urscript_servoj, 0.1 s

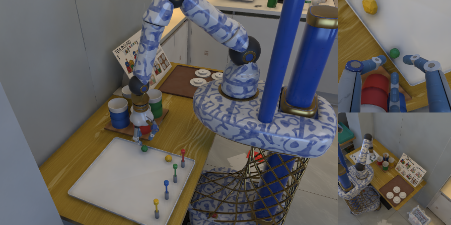R joints -27 44 11 118 -23 19 30, 382 236 804, 1 0 -100, 89 45 1, 39, tips 0 -28 147, 24 14 147, -24 14 147. Torso joints 571. Base. Camera -36 970 1558, 30 -74 -60, -93 -37 -1
servoj([-0.4781, 0.7724, 0.1837, 2.0550, -0.4029, 0.3367, 0.5237])
rq_move(185)
set_thumb([0.000, -0.028, 0.147])
set_index([0.024, 0.014, 0.147])
set_middle([-0.024, 0.014, 0.147])
set_torso([0.571])
set_base([0.000, 0.000, 0.0000])

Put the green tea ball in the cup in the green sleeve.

servoj([-0.4963, 0.8131, 0.1693, 2.0370, -0.4228, 0.3209, 0.5136])
rq_move(184)
set_base([0.000, 0.000, 0.0001])
